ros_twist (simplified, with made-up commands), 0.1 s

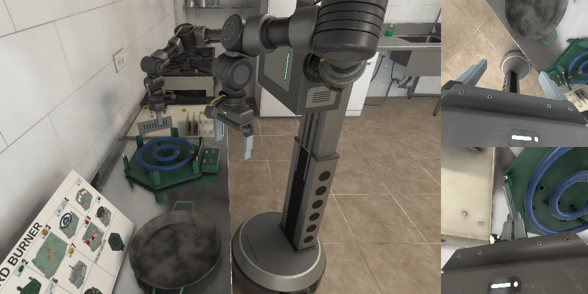R 580 -343 144, 0 0 -100, -15 99 0, 2. L 418 324 383, 0 0 -100, 38 -93 0, 110. Base. Camera 622 927 790, -23 -81 -54, -96 28 -1

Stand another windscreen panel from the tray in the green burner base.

right_twist: {linear: {x: -0.001, y: 0.002, z: -0.026}, angular: {x: 0.00, y: 0.00, z: 0.00}}
right_gripper: {position: 0.000}
left_twist: {linear: {x: 0.000, y: 0.000, z: 0.000}, angular: {x: 0.00, y: 0.00, z: 0.00}}
left_gripper: {position: 0.110}
cmd_vel: {linear: {x: 0.000, y: 0.000}, angular: {z: 0.00}}
